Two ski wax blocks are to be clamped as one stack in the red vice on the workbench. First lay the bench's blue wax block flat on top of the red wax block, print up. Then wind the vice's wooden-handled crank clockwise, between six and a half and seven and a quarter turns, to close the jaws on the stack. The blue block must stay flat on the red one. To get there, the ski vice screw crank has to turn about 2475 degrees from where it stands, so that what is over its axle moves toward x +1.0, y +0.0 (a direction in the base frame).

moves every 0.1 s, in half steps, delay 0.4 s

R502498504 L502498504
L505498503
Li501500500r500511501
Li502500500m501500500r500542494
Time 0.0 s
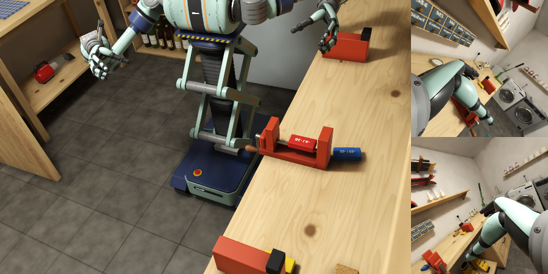C544 R399667517583531453463469413096t515488623i521606624m504606625r487607622e355719619 L554653500419529449447502585096t515512623i521394624m504394625r487393622e606670621

Lm502500500r502564467
Li502500500r503553448
Lr503526454
Lr501504475
Lr500500492
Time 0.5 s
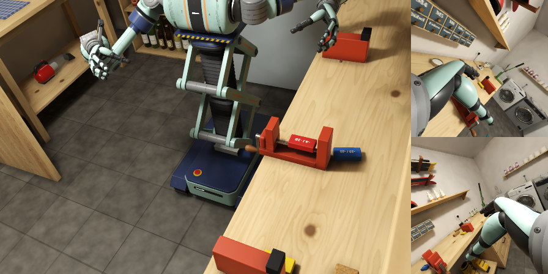C544 R399667517583531453463469413096t515488623i521606624m504606625r487607622e355719619 L554653500419529449447502585096t515512623i522395624m504394625r487420621e606670621

Li500502501r500500496
L507506493500504493500t500496501i500507501m500504500
L513516477502508479500t500493501i500510501m500507500
L518524466503510471500t500490501i500511500m500510500
L518528462503512466500t500490501i500510500m500511500
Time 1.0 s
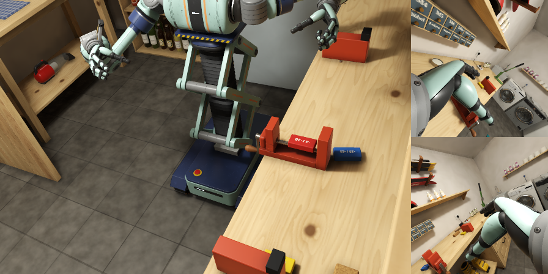C544 R399667517583531453463469413096t515488623i521606624m504606625r487607622e355719619 L554653500419529449447502585096t515512623i524395624m506394625r490460568e606670621

L516528462503512466500t500489500i500510500m500511500
L516528462503510466500t500489500i500505500m500511500
L517528463503510466500t500496500i500504500m500505500
L517528463503512466500t500496500m500504500
L517530461505512465500t500497500i500502500m500501500
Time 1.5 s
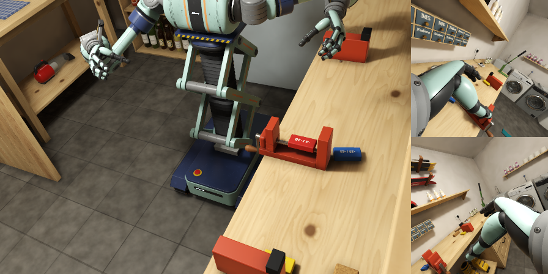C544 R399667517583531453463469413096t515488623i521606624m504606625r487607622e355719619 L558660492424549457457511589079t515501625i524409625m506406625r490460566e608669613

L515530460503512466500t500491500i500504500m500504500r500499498
L514530461503512466500t500499500i500500499m501501500r500499500
L513528463502510465500i500499500
L513530463502510465500r500500501
L515530464503512466500m500499500
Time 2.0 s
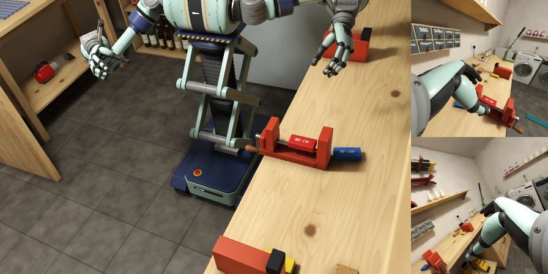C544 R399667517583531453463469413096t515488623i521606624m504606625r487607622e355719619 L562669481440573468473519594063t515492624i524415626m506414625r490460566e609666599

L514530461503512466500
L514532461503512466500
L513532463502512465500
L513532463502510465500
L512534465503510466500
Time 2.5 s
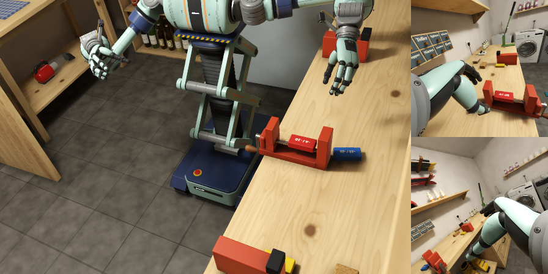C544 R399667517583531453463469413096t515488623i521606624m504606625r487607622e355719619 L567678470464590476491522597062t515491625i524415625m507415625r490459566e607664585

L511538466503512466500
L510540471502512468500
L508542474501510469500
L510550478501508477500
L511562481
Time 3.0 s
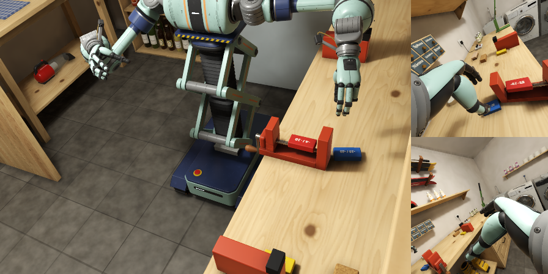C544 R399667517583531453463469413096t515488623i521606624m504606625r487607622e355719619 L571689459493598483508518598062t515491625i524415625m507415625r490459566e604665571

L509560487
L506548494
L504528501
hold
hold
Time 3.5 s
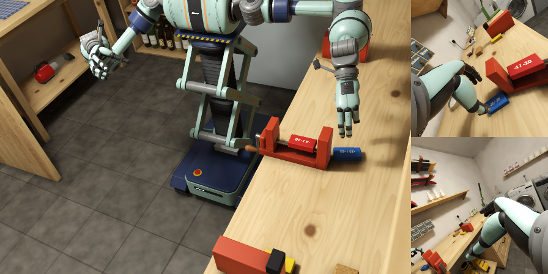C544 R399667517583531453463469413096t515488623i521606624m504606625r487607622e355719619 L574703452511598485519513597062t515491625i524415625m507415625r490459566e601667563

L501498503
hold
hold
hold
L501496506
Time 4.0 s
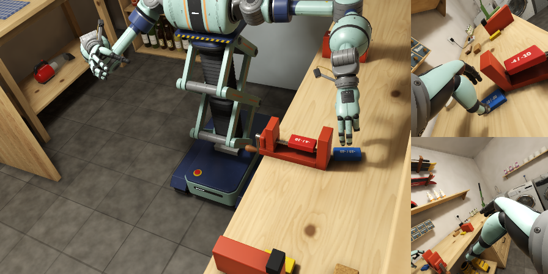C544 R399667517583531453463469413096t515488623i521606624m504606625r487607622e355719619 L575709451511598484518514597062t515491625i524415625m507415625r490459566e601667563

hold
hold
L503502502
L514518497500498500500t500499500m500501500
L523536494500496500500t500494500i500503500m500503500r500500499
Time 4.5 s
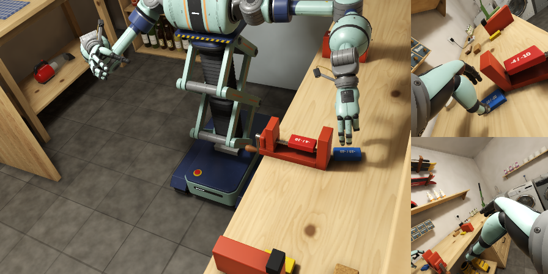C544 R399667517583531453463469413096t515488623i521606624m504606625r487607622e355719619 L574709451511598484518514597062t515491625i524415625m507415625r490459566e601667563

L521546495t500499500i500501500m500501500r500501500
L513548495t500497500i500502500m500502500
L507542497t500502500m500501500
L503536499t500501500m500501500
L503528499r500499500
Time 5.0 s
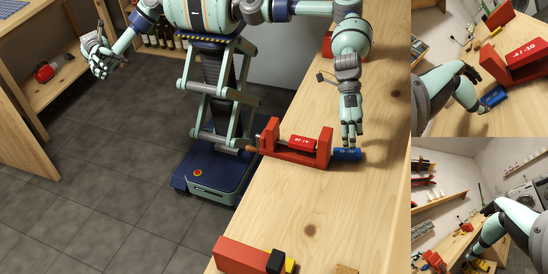C544 R399667517583531453463469413096t515488623i521606624m504606625r487607622e355719619 L578714450511598485517513598058t515489625i524416626m506416625r490459566e601668563

L503520502
L503516502m500499500
L503516502
L502510501
hold
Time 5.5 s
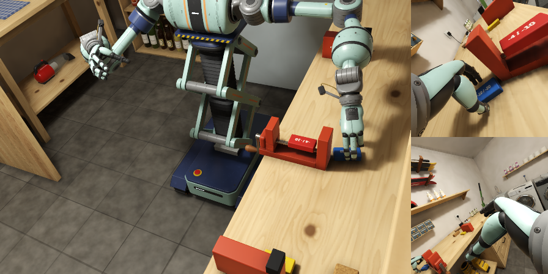C544 R399667517583531453463469413096t515488623i521606624m504606625r487607622e355719619 L579725449511598484517513598058t515489625i524417626m506417625r490460566e600669561

hold
Lt500498500i500502500m500502500
Lt500495500i500505500m500505500
hold
Li500505500m500505500
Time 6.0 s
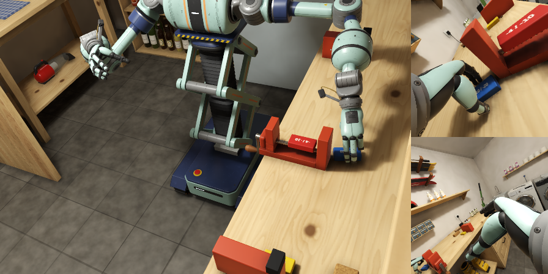C544 R399667517583531453463469413096t515488623i521606624m504606625r487607622e355719619 L579727449512598484517514598058t515490624i524417626m506416625r490459566e600669561

Lt500496500i500505500m500505500
Lt500496500i500505500m500505500
Lt500496500i500505500m500505500
Lt501495500i500505500m500505500
Li500506500m500505500
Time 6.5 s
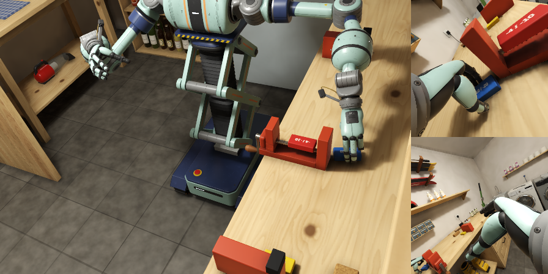C544 R399667517583531453463469413096t515488623i521606624m504606625r487607622e355719619 L579727449512598485517513598050t515487624i524422626m506422625r490459566e600669561

Lt501495500i500506500m500505500
Lt501500500i500501500m500505500
Lt501496499i500502499m500501499
Lt501489498i499505498m500504498r500500498
Lt502482497i499508498m500506497r500500497
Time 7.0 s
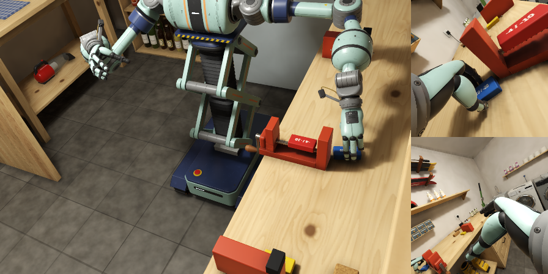C544 R399667517583531453463469413096t515488623i521606624m504606625r487607622e355719619 L579727449512598485517513598039t515483625i524430626m506429625r490459566e600669561

L501496503t502481496i499509498m499507497
L501480503m499508498r500500497
L501458503r500500497
L502446504i499510498
L501440506t501483497r500500497
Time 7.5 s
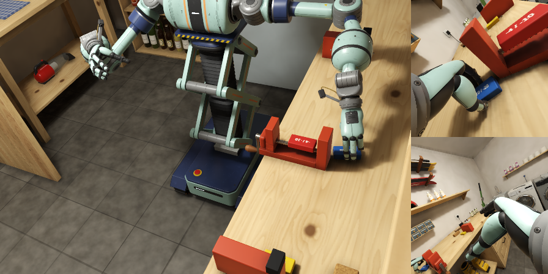C544 R399667517583531453463469413096t515488623i521606624m504606625r487607622e355719619 L579727449512598485517513598036t515482624i524431625m507431625r490459564e600669561

L497430508
L494424508
L497436508t501482497i499509498r500499497
L498454506
L499476504
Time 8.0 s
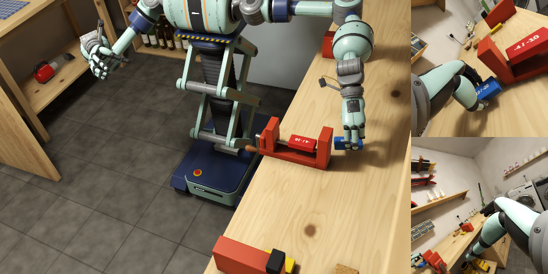C544 R399667517583531453463469413096t515488623i521606624m504606625r487607622e355719619 L579715449511598484517514598035t515481624i524431625m506431625r490459560e600668562

Lr500499499
hold
hold
L507478504
L511454505
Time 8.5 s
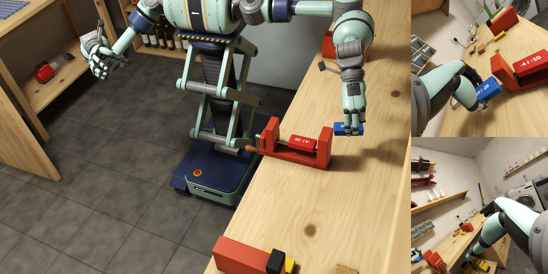C544 R399667517583531453463469413096t515488623i521606624m504606625r487607622e355719619 L578702450511598484517514598035t514481624i524431625m506431625r490458557e601667563

L507434504
L495430504500502500500
L465448505500512500500
L432474505502522501500
L413492504503526502500
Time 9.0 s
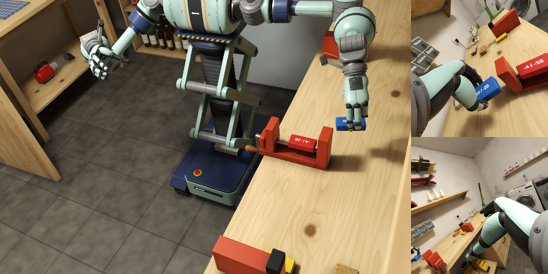C544 R399667517583531453463469413096t515488623i521606624m504606625r487607622e355719619 L579696450511598485517513598035t514481624i524431625m506431625r490458556e600667562

L407502505502526504500
L407508505501526503500
L416514503501526503500
L437528504502518504500e474516460
L462544503502510501500e483514472
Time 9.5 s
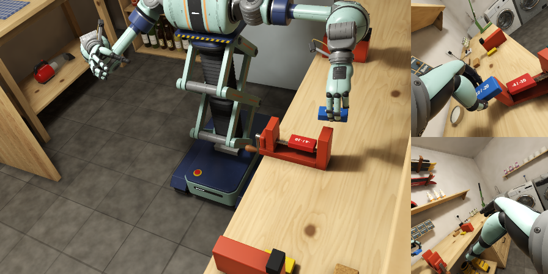C544 R399667517583531453463469413096t515488623i521606624m504606625r487607622e355719619 L563687451507599485533512594035t514481624i524431625m506431625r490458556e597669556

L484552502e489514481
L499556502499502502500e491516484
L504546501e493514486
L503536502e488512482
L502518504
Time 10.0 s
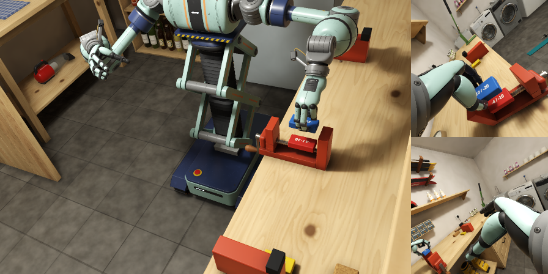C544 R399667517583531453463469413096t515488623i521606624m504606625r487607622e355719619 L545695451503599485548511587035t514481624i524431625m506431625r490458556e594671550

L502504504
hold
hold
L507502497501498498500
L512508493501496498500
